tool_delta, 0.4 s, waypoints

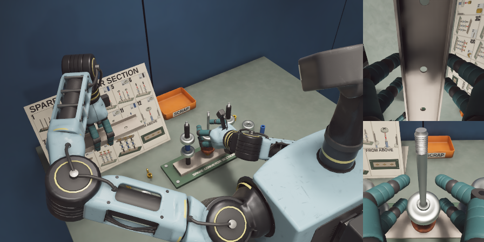R 56 802 824, -47 44 77, 85 0 52, 30, tips 19 -24 130, 19 22 130, -19 29 131, -19 -29 131. L -248 665 668, 0 100 0, -52 0 85, 50, tips 18 33 131, 19 -33 131, -19 -33 131, -19 33 131. Base. Camera 941, -2 68 74, 100 4 0

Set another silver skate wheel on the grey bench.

R500500499500500500498t500499501i500502501m500495500r500506500 L500500498500500500485t500481496i500530490m499531489r499470491 B500500500
